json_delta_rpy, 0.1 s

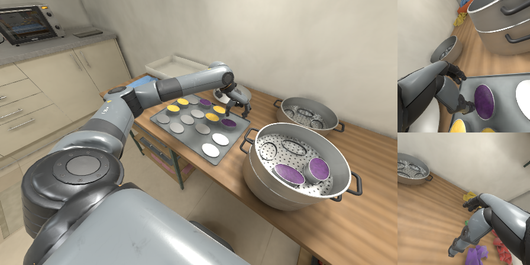R 400 -442 309, 1 0 -100, 90 -43 1, 96, tips 17 -13 122, 29 106 123, 6 107 125, -18 107 121. L 632 122 73, 0 -1 -100, -43 90 -1, 60, tips 17 -9 124, 27 -85 125, 6 -85 125, -13 -40 66. Base. Camera 118 38 501, 57 32 -76, 49 -87 0

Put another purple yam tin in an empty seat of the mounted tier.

{"left": {"position": {"x": -2.0, "y": 1.3, "z": -0.5}, "rotation": {"roll": 0.0, "pitch": 0.0, "yaw": 4.0}, "grip": 0.65}}
